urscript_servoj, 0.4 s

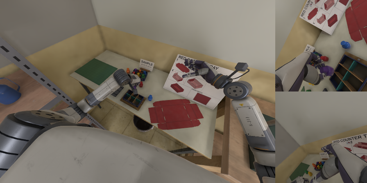R joints 31 40 -27 111 -105 38 -123, 572 -81 346, 3 96 -29, 100 -1 8, 96, tips 15 -12 123, 21 106 124, 4 106 125, -13 107 122, -28 104 102. L joints 18 34 -27 117 23 -78 3, 524 208 125, 14 23 -96, -87 49 -1, 16, tips 15 -31 124, 24 -62 125, 6 -62 125, -10 -42 56, -22 -41 51. Torso joints 772. Base. Camera 118 26 673, 54 20 -81, 35 -94 0
servoj([0.5366, 0.7058, -0.4699, 1.9368, -1.8352, 0.6562, -2.1545]) # right
rq_move(0) # right
set_thumb([0.015, -0.012, 0.123]) # right
set_index([0.021, 0.106, 0.124]) # right
set_middle([0.004, 0.106, 0.125]) # right
set_ring([-0.013, 0.107, 0.122]) # right
set_little([-0.028, 0.104, 0.102]) # right
servoj([0.3074, 0.5953, -0.4644, 2.0504, 0.3935, -1.3562, 0.0603]) # left
rq_move(212) # left
set_thumb([0.015, -0.031, 0.124]) # left
set_index([0.024, -0.062, 0.125]) # left
set_middle([0.006, -0.062, 0.125]) # left
set_ring([-0.010, -0.042, 0.056]) # left
set_little([-0.022, -0.041, 0.051]) # left
set_torso([0.772])
set_base([0.000, 0.000, 0.0000])

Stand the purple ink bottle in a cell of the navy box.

servoj([0.2119, 0.6770, -0.4043, 2.0747, 0.4427, -1.2753, 0.0457]) # left
rq_move(251) # left
set_thumb([0.016, -0.044, 0.120]) # left
set_index([0.023, -0.054, 0.123]) # left
set_middle([0.006, -0.054, 0.122]) # left
set_ring([-0.010, -0.043, 0.056]) # left
set_little([-0.021, -0.041, 0.052]) # left
set_base([0.000, 0.000, -0.0001])
